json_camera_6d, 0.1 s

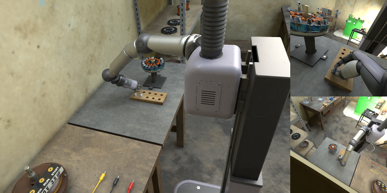R -45 -51 1283, 32 32 89, 90 18 -39, 0, tips 13 30 105, 13 48 106, 5 37 54, -8 34 48. Base. Camera 1586, -11 -79 -61
{"arm": {"position": [-0.045, -0.051, 1.283], "rotation": [0.281, -0.931, 0.233, 0.904, 0.176, -0.389], "gripper": 0.000, "thumb": [0.013, 0.030, 0.105], "index": [0.013, 0.048, 0.106], "middle": [0.005, 0.037, 0.054], "ring": [-0.008, 0.034, 0.048]}, "base": [0.000, 0.000, 0.000]}

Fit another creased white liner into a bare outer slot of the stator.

{"arm": {"position": [-0.051, -0.096, 1.264], "rotation": [0.281, -0.931, 0.232, 0.904, 0.176, -0.389], "gripper": 0.001, "thumb": [0.013, 0.039, 0.101], "index": [0.015, 0.039, 0.103], "middle": [0.005, 0.037, 0.053], "ring": [-0.008, 0.034, 0.048]}, "base": [0.000, 0.000, 0.000]}
